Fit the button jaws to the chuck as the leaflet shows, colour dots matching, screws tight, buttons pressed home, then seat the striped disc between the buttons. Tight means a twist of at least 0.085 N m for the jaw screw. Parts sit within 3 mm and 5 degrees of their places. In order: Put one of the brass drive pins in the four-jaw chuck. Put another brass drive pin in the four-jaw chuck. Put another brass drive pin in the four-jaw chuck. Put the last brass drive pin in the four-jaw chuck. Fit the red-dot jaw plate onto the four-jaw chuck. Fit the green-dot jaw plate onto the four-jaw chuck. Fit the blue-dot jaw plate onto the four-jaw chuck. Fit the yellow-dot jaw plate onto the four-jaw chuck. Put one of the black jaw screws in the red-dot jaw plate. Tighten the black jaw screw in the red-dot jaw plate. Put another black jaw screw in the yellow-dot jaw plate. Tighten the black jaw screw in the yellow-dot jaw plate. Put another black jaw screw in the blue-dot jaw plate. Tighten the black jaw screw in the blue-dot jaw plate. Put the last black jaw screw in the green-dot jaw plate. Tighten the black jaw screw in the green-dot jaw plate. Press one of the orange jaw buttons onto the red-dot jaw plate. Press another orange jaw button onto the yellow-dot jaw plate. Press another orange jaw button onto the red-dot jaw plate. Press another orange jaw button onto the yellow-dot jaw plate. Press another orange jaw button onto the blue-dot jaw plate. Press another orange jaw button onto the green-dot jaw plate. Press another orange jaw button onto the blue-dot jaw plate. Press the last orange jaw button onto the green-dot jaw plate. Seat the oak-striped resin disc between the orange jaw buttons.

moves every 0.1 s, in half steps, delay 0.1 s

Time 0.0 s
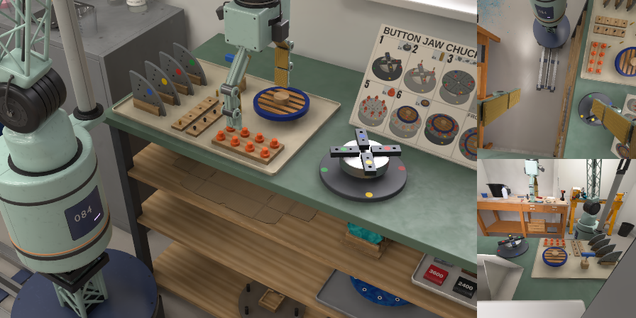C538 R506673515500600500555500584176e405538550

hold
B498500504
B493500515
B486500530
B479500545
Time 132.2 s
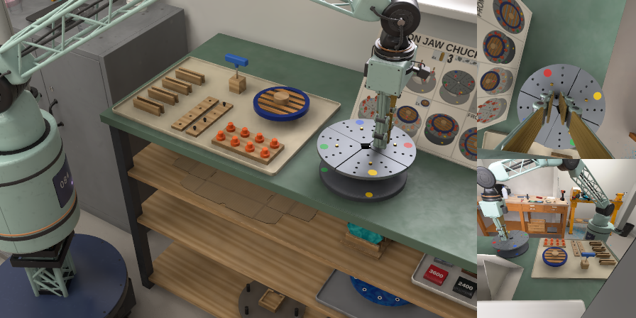C538 R584725554500600500458500409016e471608569

hold
hold
hold
R500500500500500500484
hold
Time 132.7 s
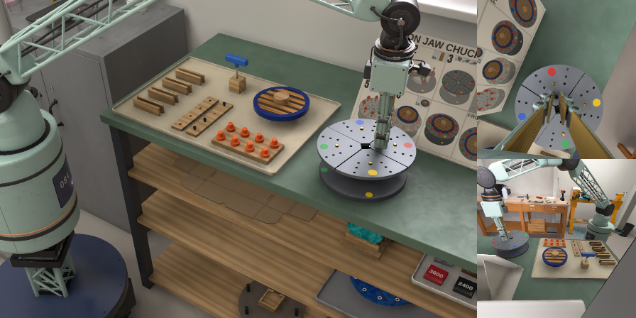C538 R584725554500600500467500406016e471608569

hold
hold
hold
hold
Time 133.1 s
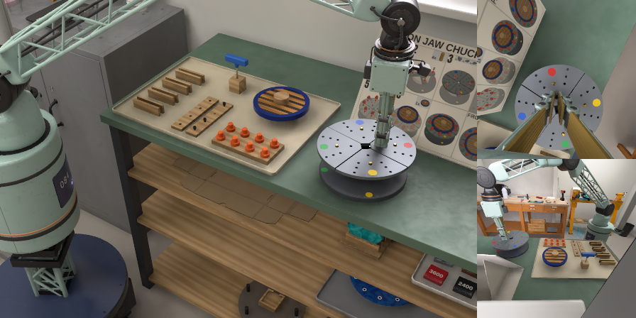C538 R584725554500600500467500405008e471609569

R500500500500516500500
R500500500500550500500
R498500501500576500500
R498500501500586500500
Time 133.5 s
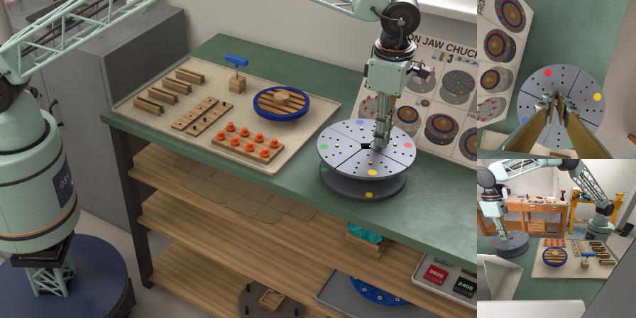C538 R584725554500600500447500415008e471609569

R498500501500586500500
R498500501500586500500
R498500501500588500500
R498500501502588499500
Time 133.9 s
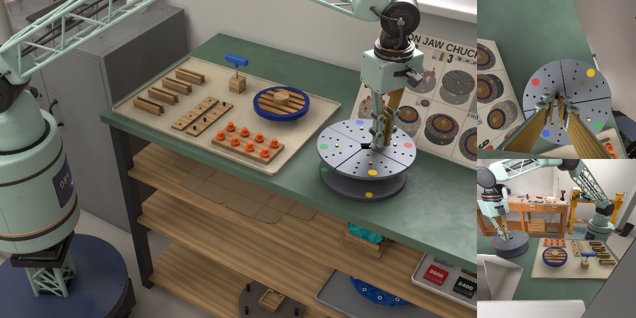C538 R584725554500600499408500462008e471608569

R498500501502588499500
R500500500500586500500
R500500500501586502500
R501500502500586500500
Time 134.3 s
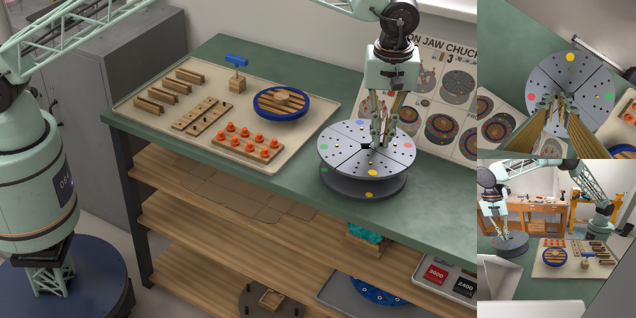C538 R584725554500600499403500523008e471608569

R500500500502588499500
R501500502502588499500
R500500500502588499500
R500500500500586500500
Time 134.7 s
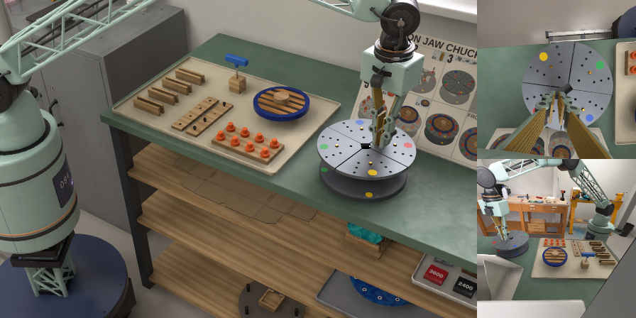C538 R584725554500600500435500576008e471608569

R500500500500586500500
R500500500500586500500
R500500500500588500500
R500500500502586499500
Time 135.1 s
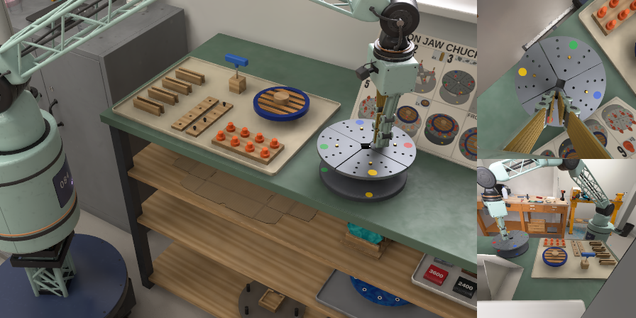C538 R584725554500600500492500600008e471608569

R500500500502586499500
R500500500500588500500
R502500499500588500500
R502500499500584500500
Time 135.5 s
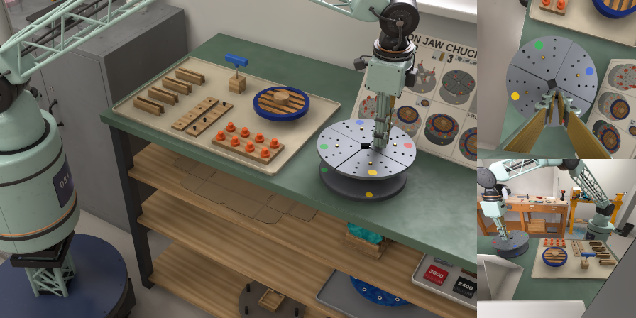C538 R584725554500600500552500585008e471608569

R500500500502584499500
R500500500502584499500
R499500498500584500500
R499500498500584500500
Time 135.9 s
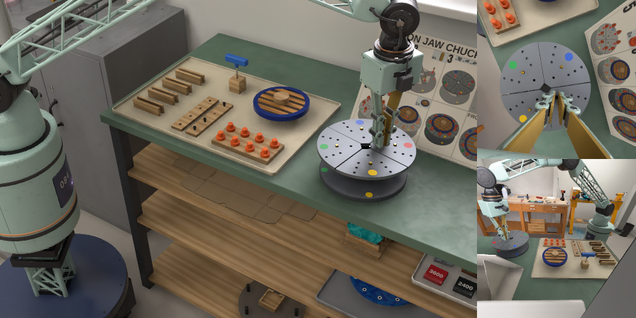C538 R584725554501600501592499540008e471608569

R499500498500584500500
R500500500500584500500
R500500500500584500500
R499500498500584500500
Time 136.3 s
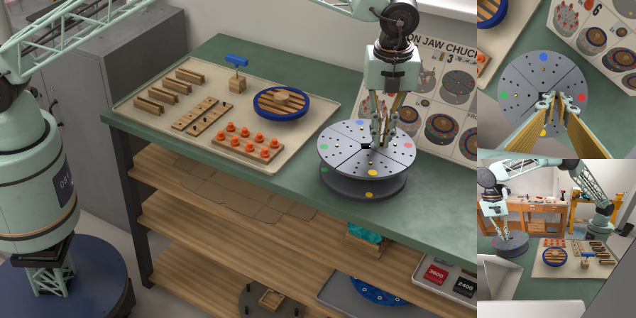C538 R584725554500600500598500481008e471608569

R499500498500582500500
R499500498500582500500
R499500498500584500500
R499500498500584500500
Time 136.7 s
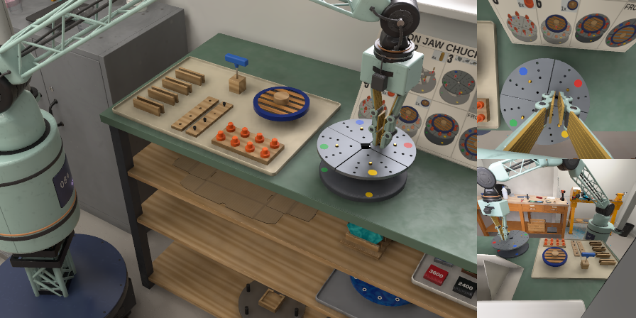C538 R584725554501600500571499429008e471608569

R499500498500582500500
R497500499500584500500
R497500499500572500500
R498500501500540500500
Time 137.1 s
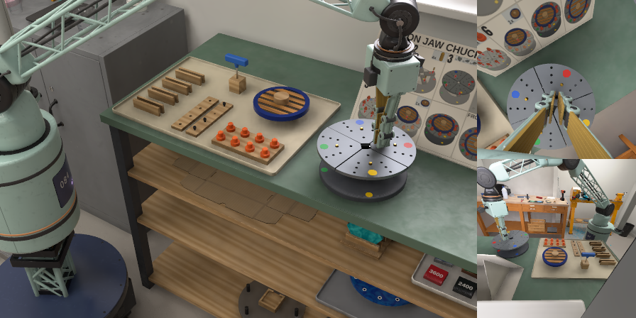C538 R584725554501600500518500402008e471608569

R498500501500512500500
hold
hold
R499500498501500502510
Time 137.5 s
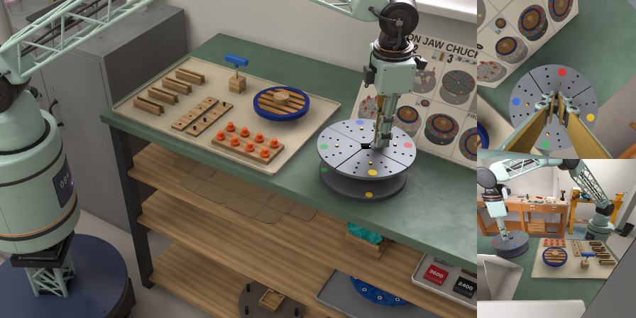C538 R584725554501600500507500400008e470608569

R497500499500500500507
hold
R498500501500498500500
R503502501501486502500
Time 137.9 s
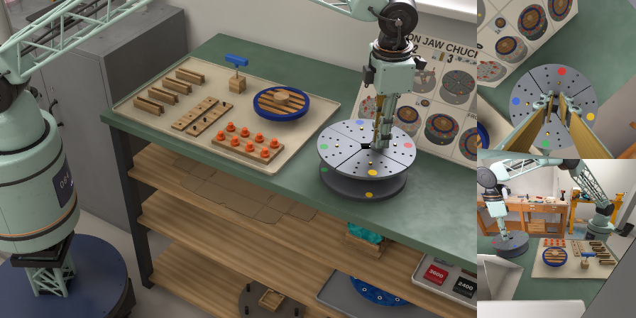C538 R583725554501600500507500400016e470607569

R502502499500456500500
R500500500500430500500
R498498501500418500500
R500500500498416501500
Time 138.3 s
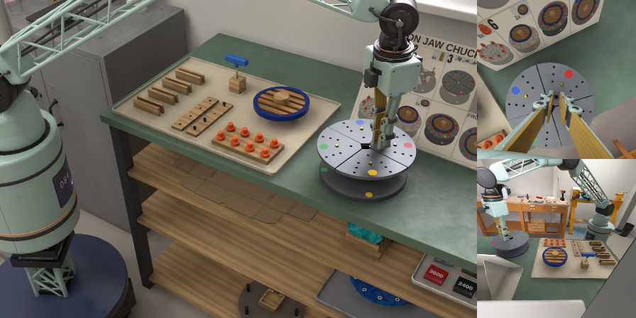C538 R584725554501600500540500409016e471608569

R500500500498416501500
R500500500500416500500
R500500500500416500500
R500500500500416500500
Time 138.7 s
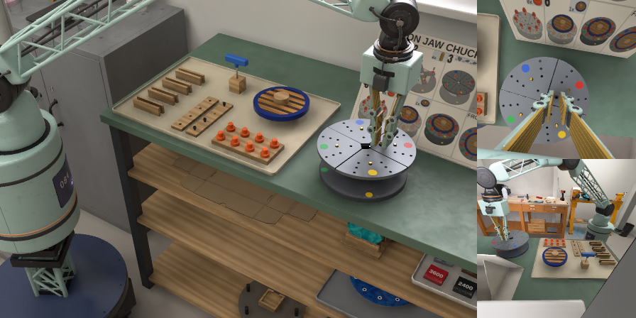C538 R584725554501600500585499448016e471608569

R501500502500416500500
R500500500500416500500
R500500500500416500500
R500500500500418500500
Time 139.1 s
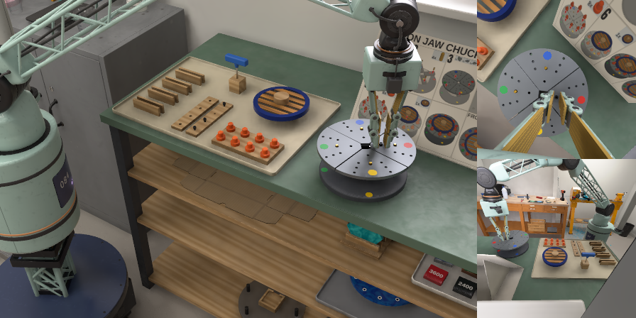C538 R584725554501600500600499506016e471608569

R500500500500416500500
R499500498500416500500
R499500498498414501500
R500500500498414501500
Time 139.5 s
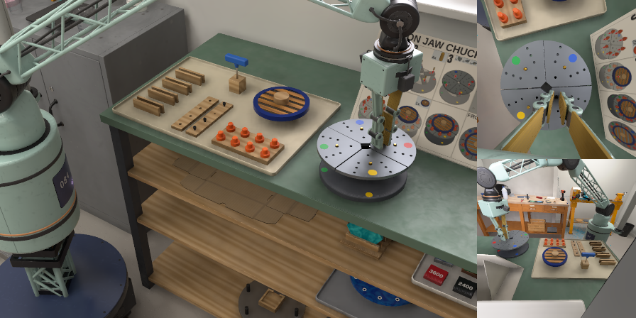C538 R584725554501600501579499562016e471608569

R501500502500412500500
R500500500500414500500
R500500500500414500500
R500500500500414500500
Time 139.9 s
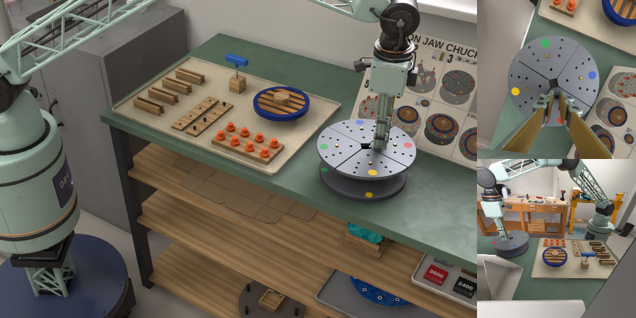C538 R584725554500600500528500596016e471608569

R500500500500412500500
R500500500500414500500
R500500500500414500500
R500500500499414498500
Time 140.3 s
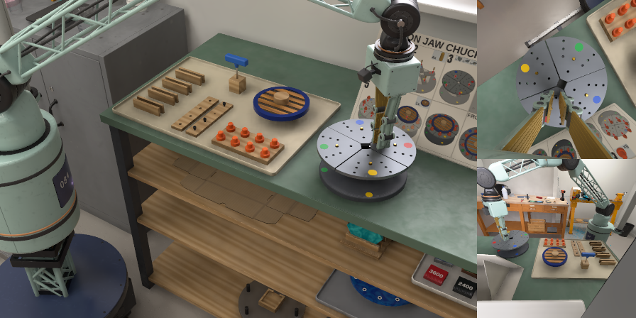C538 R584725554500600501466499594016e471609569

R502500499499412498500
R500500500498412501500
R500500500498414501500
R500500500500414500500
